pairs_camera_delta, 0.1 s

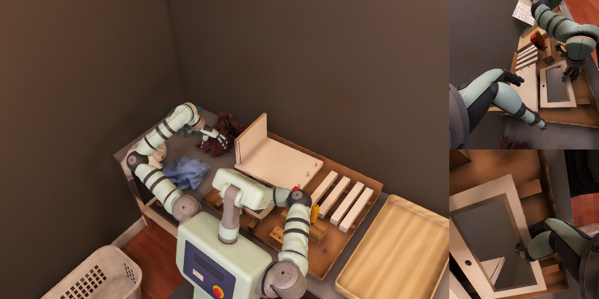R 82 251 1642, 28 -24 93, -5 96 27, 13, tips 13 33 103, 17 59 104, 3 58 105. L -48 -13 1541, 9 72 69, -99 -1 13, 81, tips 13 11 103, 18 -89 104, 4 -90 105. Base. Camera 1373, -9 -72 -69

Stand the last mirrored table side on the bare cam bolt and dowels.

R: position x=-1 y=-17 z=-13 rotation rx=-0.3 ry=-0.1 rz=+0.0 grip=-13 thumb thumb_x=+3 thumb_y=+20 thumb_z=-10 index index_x=+0 index_y=-11 index_z=-3 middle middle_x=+0 middle_y=-8 middle_z=-3 | L: position x=+0 y=+0 z=+0 thumb thumb_x=+0 thumb_y=+0 thumb_z=+0 index index_x=+0 index_y=+0 index_z=+0 middle middle_x=+0 middle_y=+0 middle_z=+0
